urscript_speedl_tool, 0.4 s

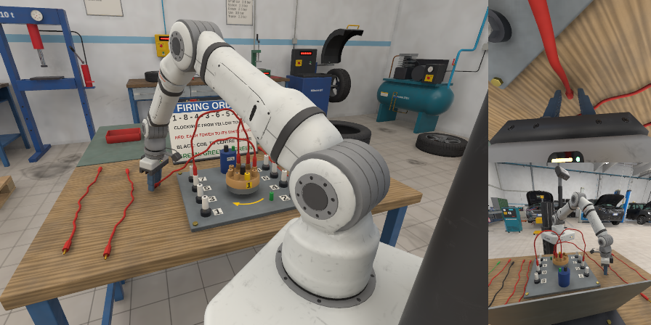R -330 450 812, -17 98 5, -25 0 -97, 32. Base. Camera 475, 0 40 91, 100 0 0

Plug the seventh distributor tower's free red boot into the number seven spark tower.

speedl(in_tool([0.002, -0.001, 0.002, 0.00, 0.00, 0.00]), a=5)
rq_move(255)
set_base([0.000, 0.000, 0.000])
